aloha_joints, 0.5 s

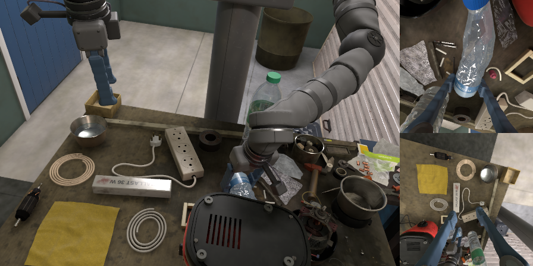R joints 95 40 -94 80 139 -116 150, 579 -256 291, -14 4 -99, -94 -32 12, 50. L joints 61 12 -78 58 109 -102 100, 550 53 28, -24 -10 -97, 41 -91 -1, 56. Camera 1093 -38 648, -76 -3 -65, -12 99 9
[1.064, 0.216, -1.370, 1.018, 1.904, -1.786, 1.746, 0.45, 1.649, 0.704, -1.638, 1.399, 2.428, -2.026, 2.621, 0.40]

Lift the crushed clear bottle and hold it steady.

[1.128, 0.238, -1.428, 1.210, 1.936, -1.863, 1.965, 0.39, 1.598, 0.673, -1.616, 1.444, 2.320, -1.905, 2.648, 0.40]
